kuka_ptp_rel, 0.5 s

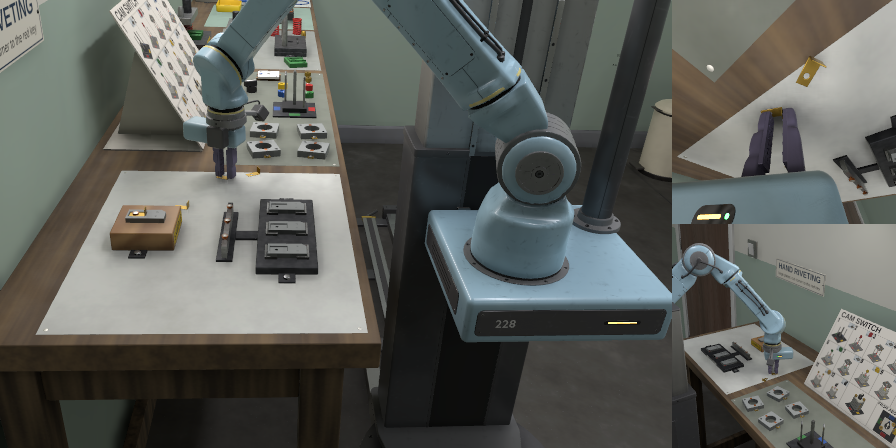R joints 105 39 -13 101 0 48 -112, -154 -472 17, 0 1 -100, 42 91 1, 12. Torso joints 477. Camera 950 -388 510, -87 9 -48, 8 100 5

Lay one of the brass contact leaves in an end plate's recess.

PTP_REL {A1 0.02, A2 -0.03, A3 0.00, A4 0.02, A5 -0.04, A6 0.05, A7 -0.05}
GRIP(0.1)
